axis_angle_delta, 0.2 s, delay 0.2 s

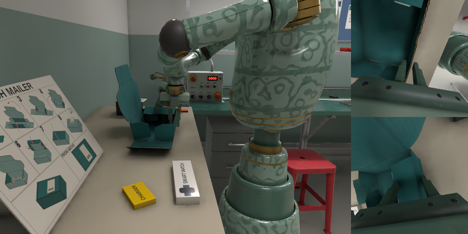R 445 -172 76, 38 28 -88, -4 -95 -32, 59. L 362 -9 61, 1 0 -100, -100 3 -1, 18. Base. Camera 334 938 361, 2 -96 -28, -100 -3 1

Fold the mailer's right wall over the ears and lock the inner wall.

right position: 0.1 -0.2 -0.8; rotation: -0.96 0.18 -0.20 1.4; gripper: 5.8
left position: 1.2 1.0 3.9; rotation: -0.49 -0.56 -0.66 0.1; gripper: 5.2
